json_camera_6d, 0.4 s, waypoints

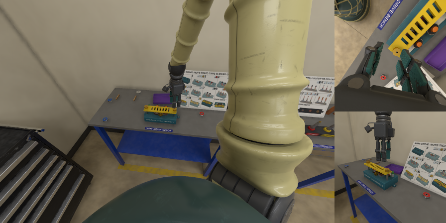R 49 -58 760, 0 72 70, -28 -67 69, 42. Base. Head -35 45. Camera 702, 0 -71 -71
{"arm": {"position": [0.049, -0.058, 0.760], "rotation": [-0.961, 0.195, -0.195, -0.275, -0.669, 0.690], "gripper": 0.042}, "base": [0.000, 0.000, 0.000], "head": [-0.611, 0.786]}

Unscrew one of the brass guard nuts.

{"arm": {"position": [0.047, -0.040, 0.789], "rotation": [-0.922, -0.269, 0.279, 0.388, -0.645, 0.659], "gripper": 0.042}, "base": [0.000, 0.000, 0.000], "head": [-0.606, 0.786]}
